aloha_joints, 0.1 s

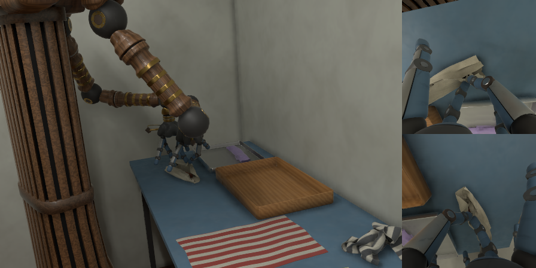R joints 59 38 -110 108 39 -83 -47, 499 -58 102, 2 18 -98, -24 96 17, 0, tips 0 -3 174, 146 0 157, 0 16 178, -146 0 158. L joints 53 42 -109 104 39 -88 -16, 518 106 91, 0 0 -100, -24 97 0, 0, tips 0 8 180, 123 0 175, 0 -10 182, -116 0 177. Torso joints 583. Base. Camera -579 -1548 725, 59 76 -26, 77 -63 -8
[0.929, 0.735, -1.899, 1.816, 0.685, -1.539, -0.286, 0.00, 0.000, 0.008, 0.180, 0.123, 0.000, 0.175, 0.000, -0.010, 0.182, -0.116, 0.000, 0.177, 1.034, 0.655, -1.925, 1.886, 0.683, -1.452, -0.814, 0.00, 0.000, -0.003, 0.174, 0.146, 0.000, 0.157, 0.000, 0.016, 0.178, -0.146, 0.000, 0.158, 0.583, 0.000, 0.000, 0.000]

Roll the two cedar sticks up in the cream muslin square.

[0.944, 0.734, -1.918, 1.829, 0.676, -1.542, -0.279, 0.00, 0.000, -0.015, 0.165, 0.129, 0.000, 0.171, 0.000, 0.026, 0.157, -0.116, 0.000, 0.177, 1.052, 0.654, -1.950, 1.900, 0.675, -1.452, -0.804, 0.00, 0.000, 0.003, 0.171, 0.146, 0.000, 0.157, 0.000, 0.006, 0.173, -0.146, 0.000, 0.158, 0.583, 0.000, 0.000, 0.000]
